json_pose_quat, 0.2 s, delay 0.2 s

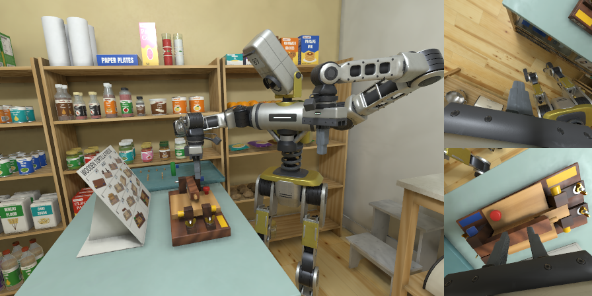R 401 -244 161, 0 0 -100, 82 57 0, 34. L 381 198 287, 0 0 -100, -48 -88 0, 0. Base. Camera 1083 296 439, -83 -52 -20, -52 85 -4
{"right": {"position": [0.401, -0.244, 0.161], "rotation": [0.000, 0.465, 0.885, 0.001], "gripper": 0.034}, "left": {"position": [0.381, 0.198, 0.287], "rotation": [0.001, -0.969, 0.247, -0.001], "gripper": 0.000}, "base": [0.000, 0.000, 0.000]}

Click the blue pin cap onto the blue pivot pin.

{"right": {"rotation": [0.001, 0.466, 0.885, 0.000]}, "left": {"position": [0.380, 0.199, 0.288], "rotation": [0.001, -0.969, 0.247, -0.002]}, "base": [0.000, 0.000, -0.170]}
